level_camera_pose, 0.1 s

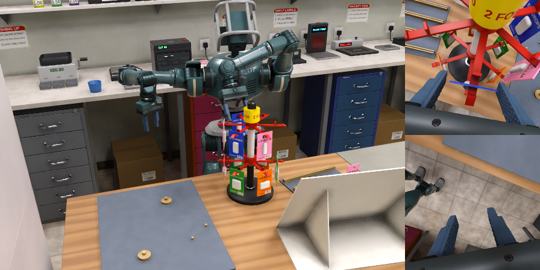R -241 659 1523, 1 100 1, -65 1 -76, 46. L 129 605 1468, 21 85 -49, -92 0 -40, 78. Base. Camera 907, -1 42 91, 100 3 0
R440665631501600501435501424046 L532651617521585451408500460078 B500500500

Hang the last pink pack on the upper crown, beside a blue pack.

hold
